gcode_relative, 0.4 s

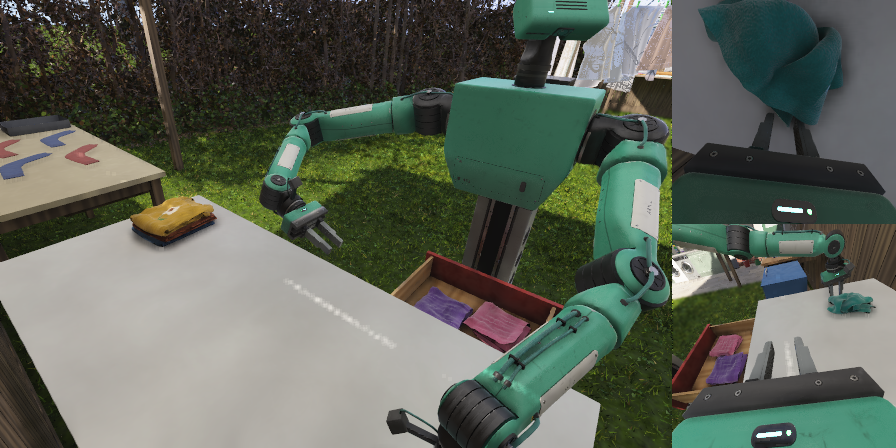R 578 -214 1013, 0 93 -36, 100 0 0, 30. L 837 205 837, 20 0 -98, -98 0 -20, 30. Base. Camera 1111 225 1461, -68 -55 -49, -64 77 3

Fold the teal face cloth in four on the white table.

T2 G91 G1 X0.3 Y-0.8 Z-16.1 A0.3 B-0.1 C0.0 S14.3
